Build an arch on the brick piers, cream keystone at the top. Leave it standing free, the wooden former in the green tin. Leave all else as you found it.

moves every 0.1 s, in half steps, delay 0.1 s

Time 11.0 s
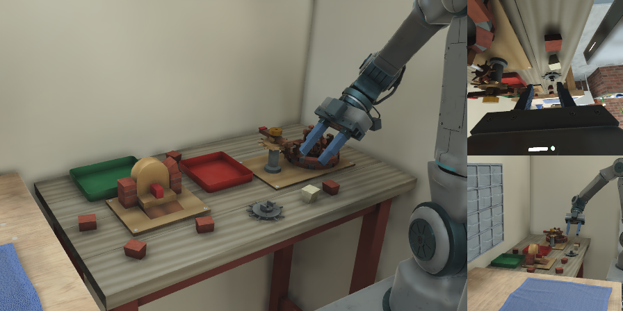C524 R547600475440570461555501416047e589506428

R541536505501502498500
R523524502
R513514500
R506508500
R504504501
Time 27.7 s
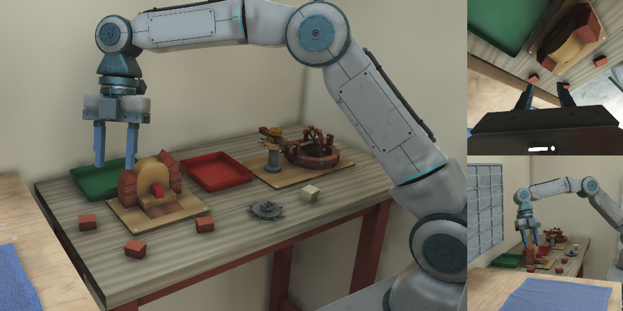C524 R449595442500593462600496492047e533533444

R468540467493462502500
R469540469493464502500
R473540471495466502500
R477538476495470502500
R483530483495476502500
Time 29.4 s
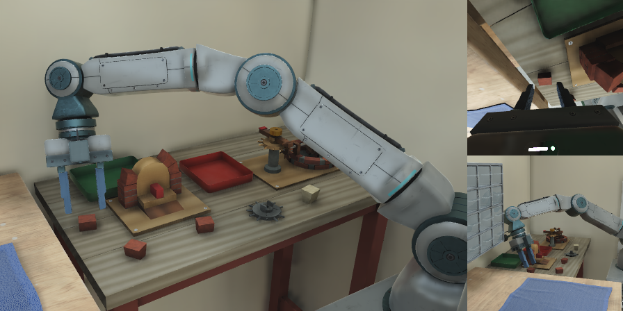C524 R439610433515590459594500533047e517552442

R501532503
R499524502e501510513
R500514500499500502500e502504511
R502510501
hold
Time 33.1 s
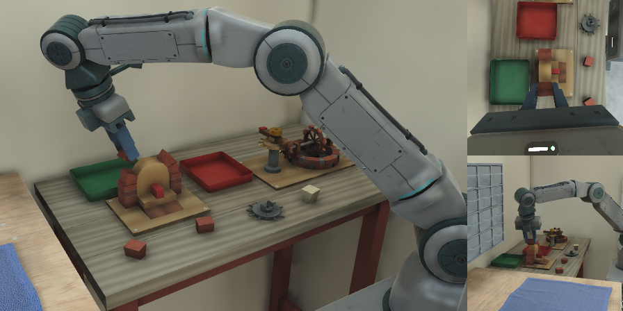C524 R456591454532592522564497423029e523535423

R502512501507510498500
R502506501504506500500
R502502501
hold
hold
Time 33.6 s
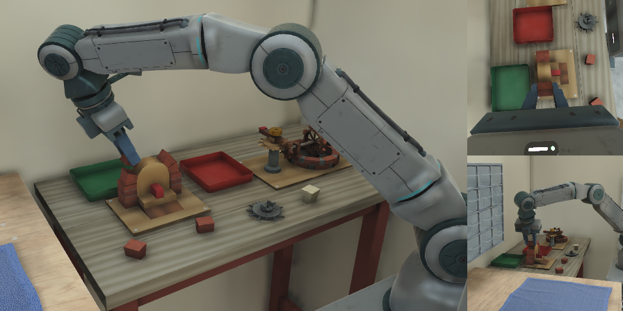C524 R456594454535590525558500419029e522536422

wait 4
R502506501
R502510501
R501514503500502500500
R503512503
R504512501
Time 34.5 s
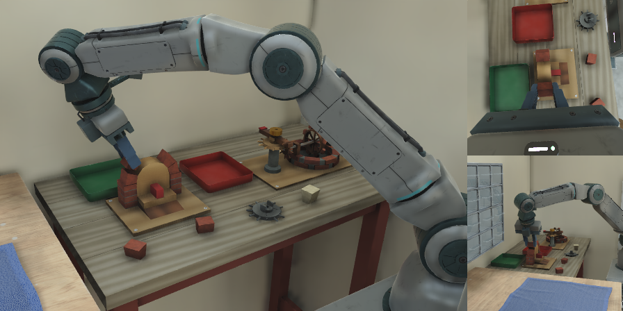C524 R457596454535590524557500418029e522536422

R502508501
hold
R500502500500500500518
R502502501
hold
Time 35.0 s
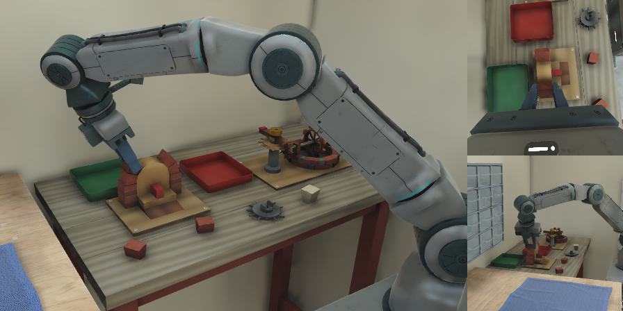C524 R457597455535590524557500418037e522536422

hold
R500498500
hold
hold
hold
R498476499500498500500
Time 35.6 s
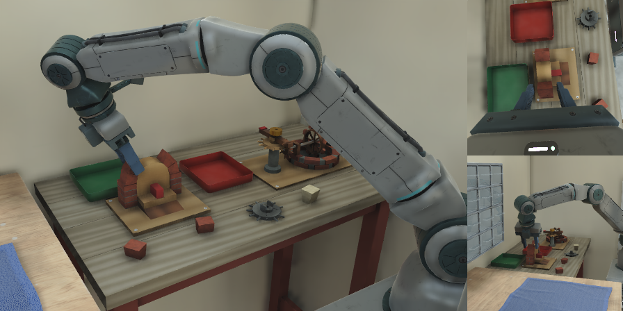C524 R457598455535590524557500418047e522536422

R495450496498496499500
R490426492497488503500
R485416482494482504500
R484420458494476504500
R485442432493474506500
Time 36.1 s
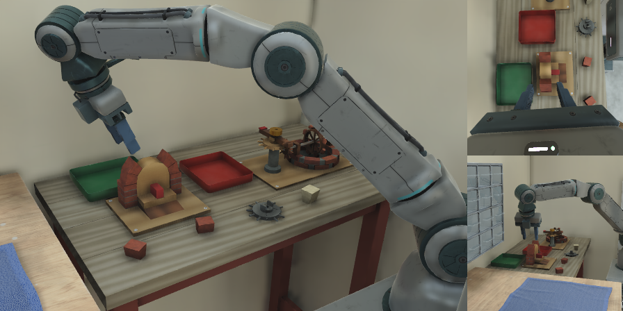C524 R455584453531592525564499423047e523535422

R493488414493474506500
R506530410492476505500e539458476
R512562415492476505500
R516574423492474505500
R520580429492474505500
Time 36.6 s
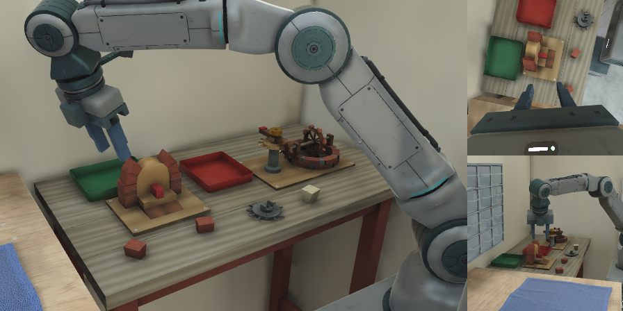C524 R454584432521594525580498440047e530527415

R523582434492476505500
R525580443493478506500
R528570453493478506500
R525554467494484504500
R522536481495488502500
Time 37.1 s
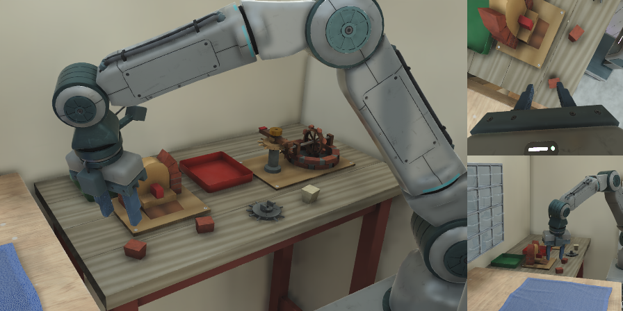C524 R460604416511597523591499458047e537521411

R516522491
R512512496497496501500
R506506500
R504502501
hold
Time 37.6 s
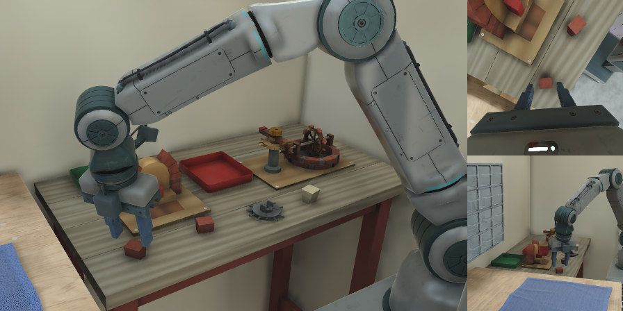C524 R464610413508597521593500464047e540519411

hold
hold
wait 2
R502514501
R502528501
R502530501
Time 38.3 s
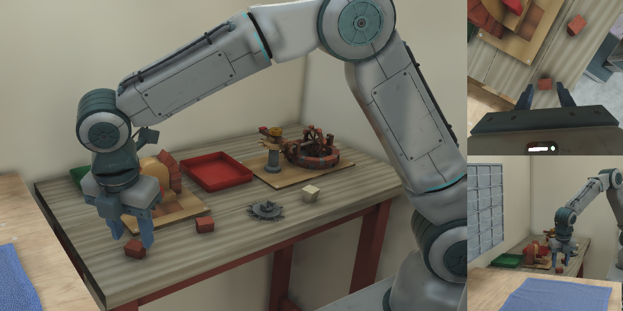C524 R465612414509597521593499464047e540519411

R500522500502500501500
R500514500
R500510500
R502506501
hold
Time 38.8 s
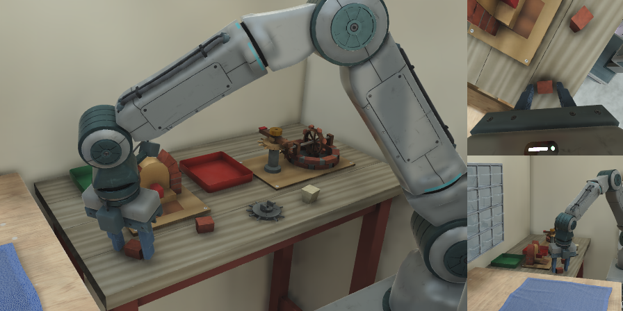C524 R465617414508597522593500464047e538520411

hold
R500500500500500500474
hold
hold
hold
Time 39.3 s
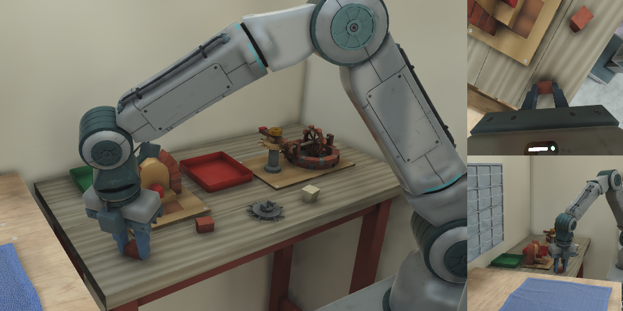C524 R465617414508597522593500464029e538520411

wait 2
R500476500497504503500
R500450504494508504500
R501426520491516507500
R501418539486522510500
R503420561482526513500
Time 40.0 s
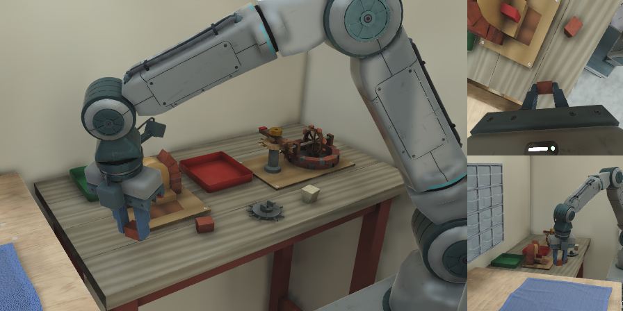C524 R465606416506599516590502457029e542518412

R506430577482528515500
R506444588484530515500
R506454594484530513500
R507466601482528513500
R507476603482528513500
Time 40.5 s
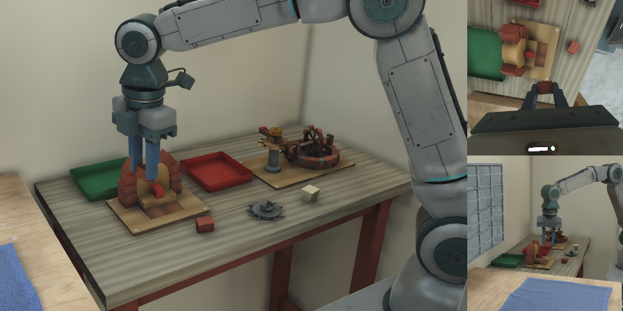C524 R466590437495600500576503435029e552513420

R506486598484526513500
R505494585487522512500
R503506565490518509500
R504512546493514506500
R501512526496508505500
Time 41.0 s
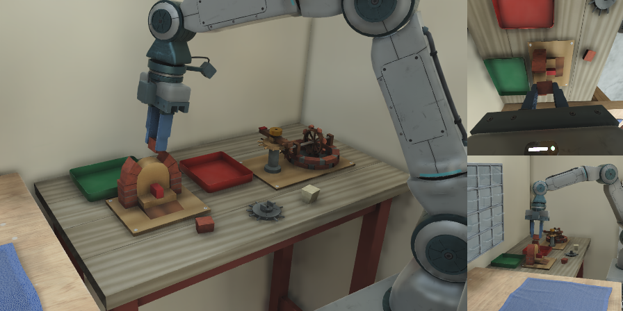C524 R467589459485598489561501420029e554514429

R502508511497504503500
R500506504
R500504500500502500500
R500504500
hold
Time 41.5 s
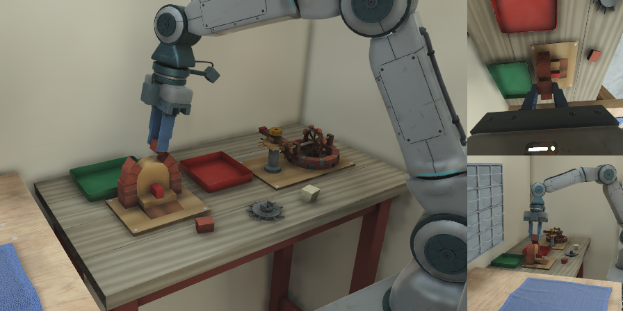C524 R467591462482598488558501418029e554514430

hold
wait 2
R498508499498500499500
R498518499
R498520499
R500514500
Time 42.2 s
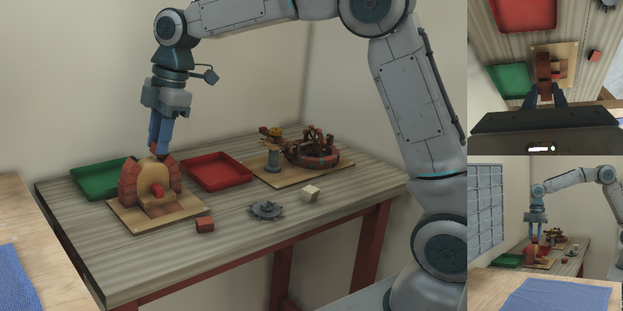C524 R467593462483598488558500418029e553515431

R500506500
R500504500499500502518
hold
R502500501500500500500
hold
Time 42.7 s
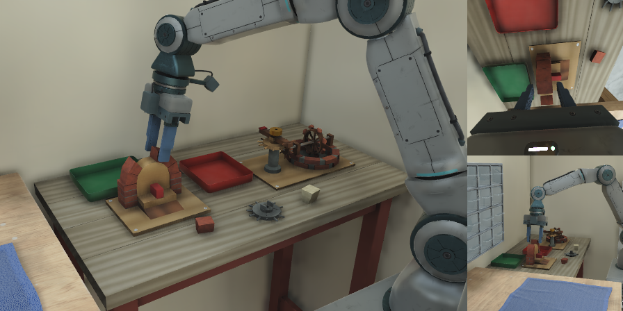C524 R467595462482598487558500418047e553515431

R500500500
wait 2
R500478500500498500500
R500454500498492499500
R503438499498482499500
R503436497497472497500
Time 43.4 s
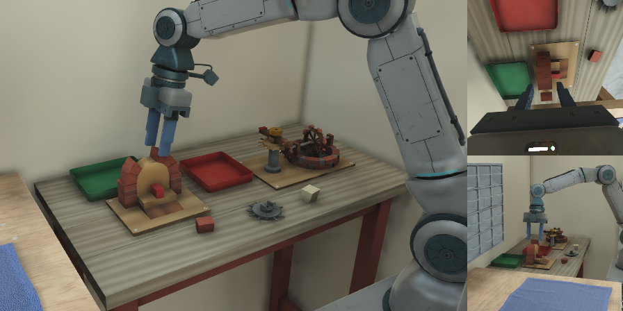C524 R467589462483598486561499421047e554515431

R507432492497466497500
R513432488495462496500
R526444476494462498500
R535464464494462498500
R543492454494462500500
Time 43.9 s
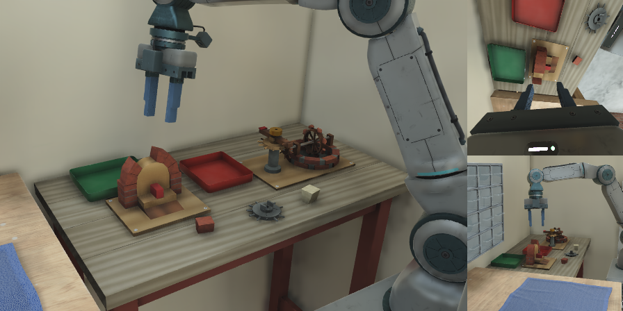C524 R470574459490597479581496441047e554515432

R545520453494464500500
R542540456492464499500
R539548459491462501500
R534554466491462501500
R533556468491464501500
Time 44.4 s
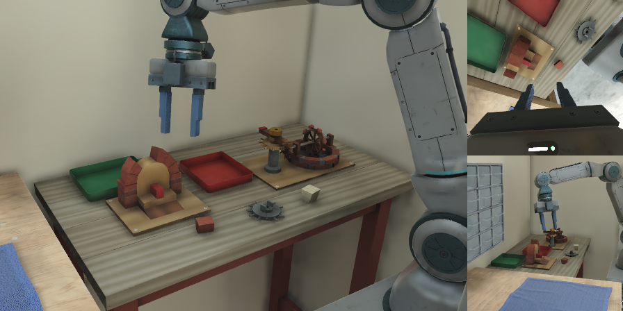C524 R481579447499596472596493472047e561511428

R531558469490464503500
R528560470490464503500
R528562472490464503500
R524564475488464504500
R520562480488468504500
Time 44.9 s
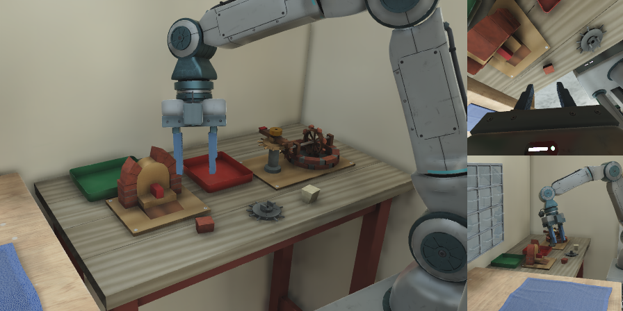C524 R489595439507593465600494505047e562511429

R517556483490472505500
R511546487492478504500
R507532494495484502500e490512522
R503520499496490500500
R502510501497494501500
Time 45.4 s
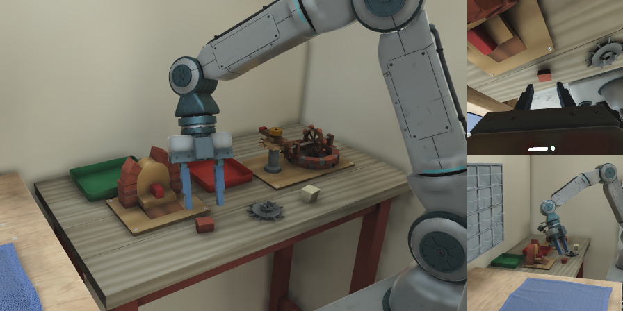C524 R493608435513590459596499529047e558514434

R501506498
R500504500500498500500
hold
hold
hold
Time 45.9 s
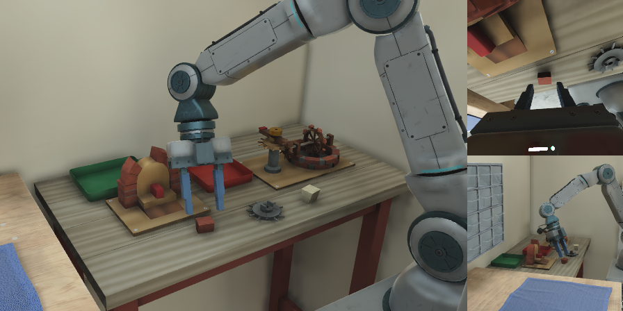C524 R493610435514590458595500532047e557515435

hold
hold
R500514500
R501530498
R501534498
R500524500
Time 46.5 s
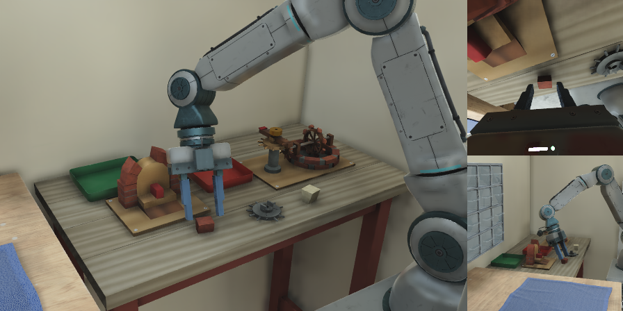C524 R493614435514590458595500532047e556515436

R500516500
R500510500
R500506500
hold
hold
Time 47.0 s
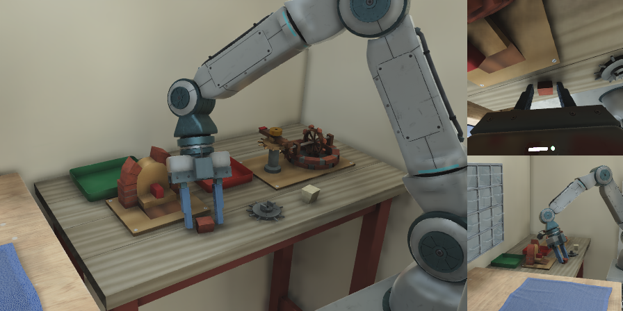C524 R493617435514590458595500532047e555517438

R502500501500500500474
hold
hold
R500500500
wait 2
R497482501502504501500
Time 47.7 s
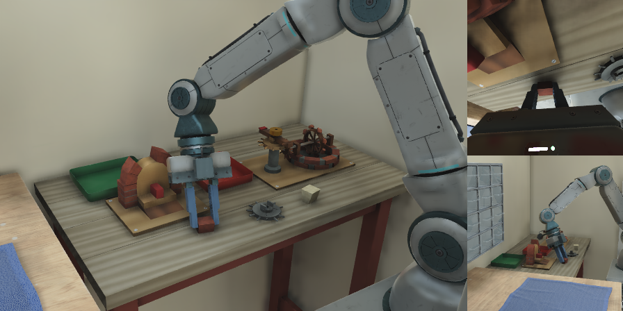C524 R493617435514590458595500532029e555517438

R492464505504510500500
R485452512507520498500
R477454515510530497500
R472454517512534496500
R470452519512536496500
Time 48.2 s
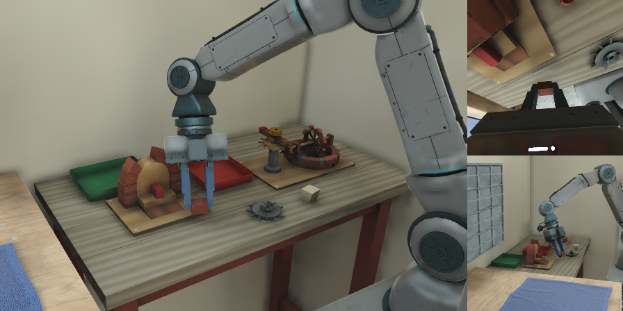C524 R489607438509592462599497515029e557514434

R468454522512536496500
R468454522512536496500
R466456522515536495500
R466456522515536495500
R466458523512534496500
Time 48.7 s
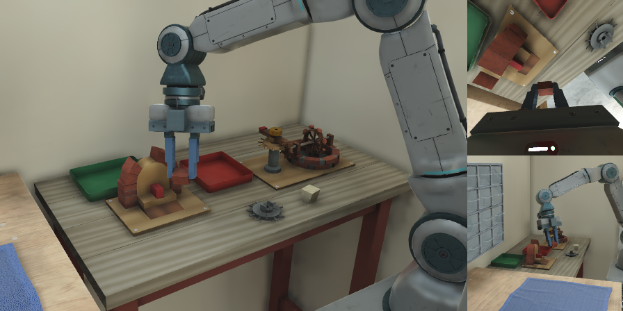C524 R480594444501596473597493479029e558513430

R465460525512534496500
R463462525512536496500
R461462524514536497500
R460466528514536497500
R459472530512536496500
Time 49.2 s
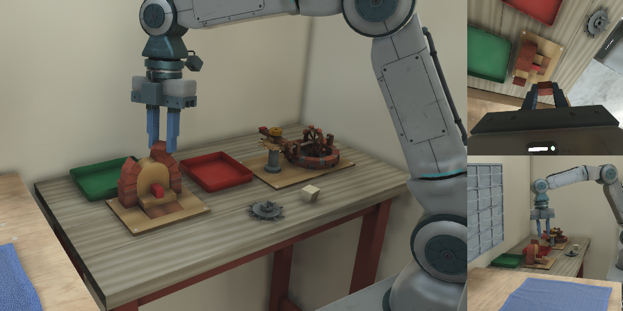C524 R471585450498599483587493451029e554514429

R457486529512536496500
R458502527514534497500
R466522522514532497500
R478536513512530496500
R490534509510524497500
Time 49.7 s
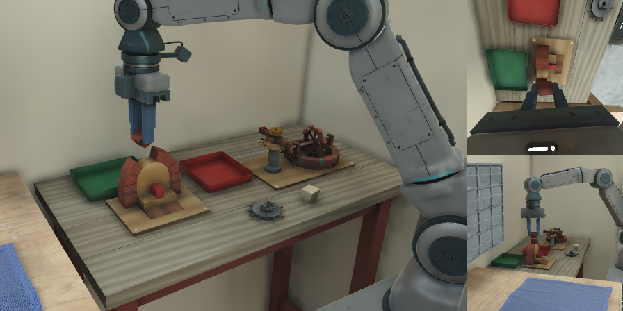C524 R461585456498600495567498426029e545519429

R497526503505516498500
R499516502503510499500
R500510500502506501500
R501506498
hold
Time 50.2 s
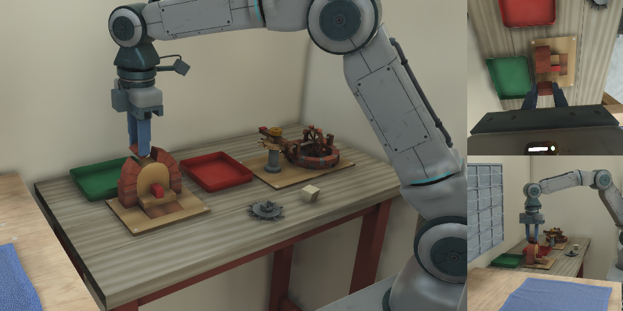C524 R460591457499600499558500419029e542520428

hold
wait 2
R500500500501502498500
hold
R500500500500500500500
hold
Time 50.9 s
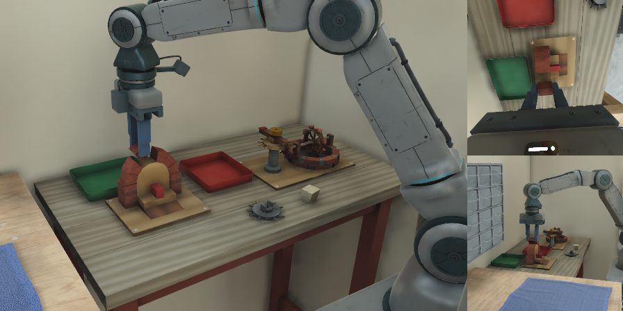C524 R460591457500600500557500418029e542520428

hold
R500506500
R499512502
R501514503
R502514501
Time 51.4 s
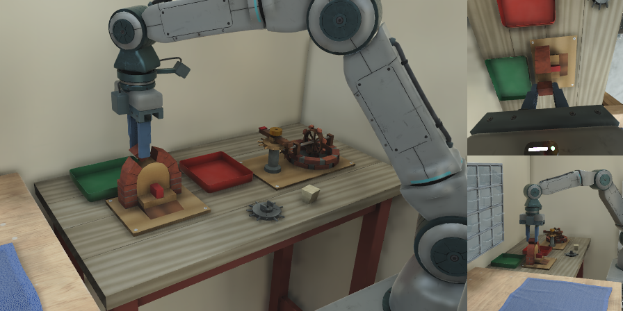C524 R460592457499600499558500418029e542520428

R500510500
R500508500
R500506500
R500504500500500500518
R500500500
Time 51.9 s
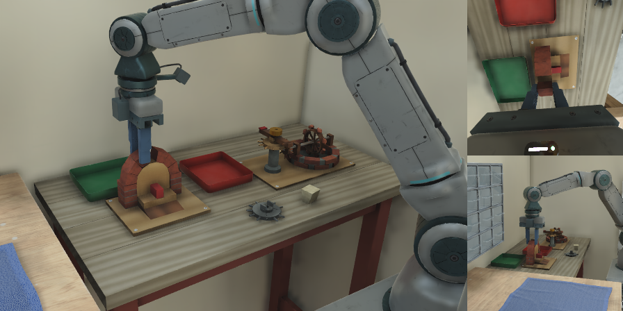C524 R460595457499600499558500418029e542521428

hold
hold
hold
hold
R500478500500496500500
R502454501500492500500
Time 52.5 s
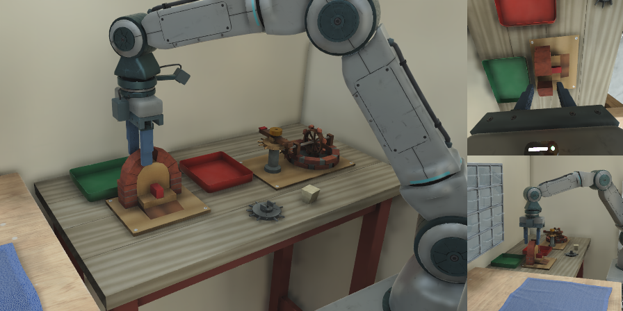C524 R460595457499600499558500418047e542521428

R512438502500482500500
R525436503500470500500
R542444503500464500500
R558458505500462500500
R569476509500462500500
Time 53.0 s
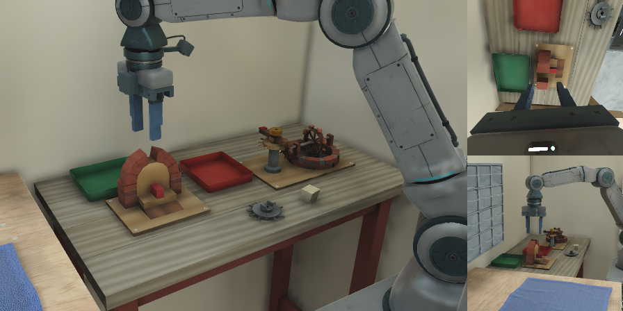C524 R466580457499600500575500434047e550515427

R576490509500460500500
R578502508500460500500
R578508508501462498500
R576512509501462498500
R574516508498462499500
